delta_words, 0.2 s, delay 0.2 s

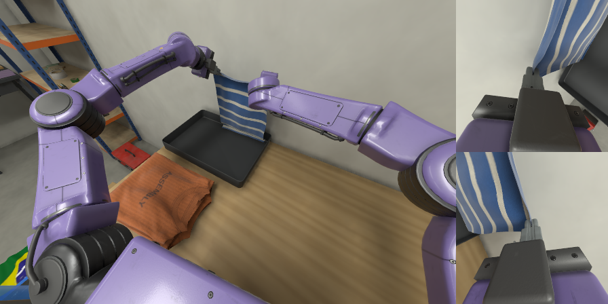R 145 251 562, 26 29 92, 15 -95 26, 2. L -51 251 691, 44 55 71, -29 83 -47, 2. Base. Head 22 48. Camera 1406, 0 74 67, 100 0 0

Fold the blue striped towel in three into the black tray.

R left 16 down 28 near 26 tipnear 2 tipleft 1 open 2 L left 15 down 28 near 27 tipnear 2 tipleft 1 open 1 B500500500 E499500
